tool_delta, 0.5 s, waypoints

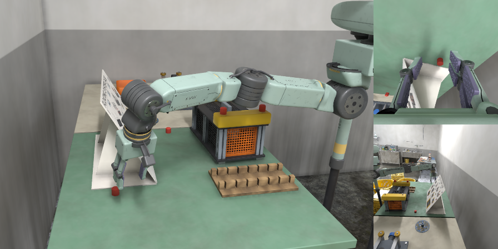R -134 452 811, -17 93 31, -86 1 -52, 54. Base. Camera 549, 1 35 94, 100 -2 0

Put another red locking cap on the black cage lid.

R440522563487491474500 B500500500
